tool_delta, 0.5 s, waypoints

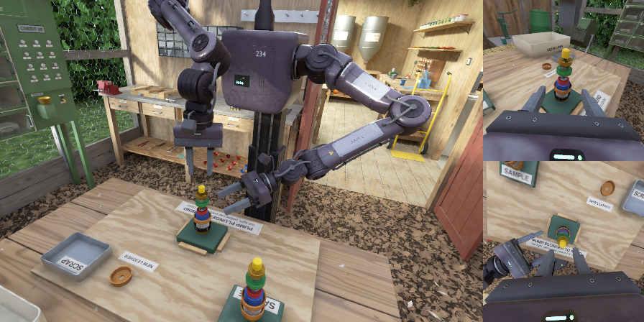R -90 301 538, 0 100 0, -100 0 -3, 36. L -27 412 558, -90 34 -28, -30 0 95, 70. Base. Camera 540, 2 45 89, 100 -5 0

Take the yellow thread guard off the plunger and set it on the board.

R501500500500500500500 L489500522500500500500 B500500500
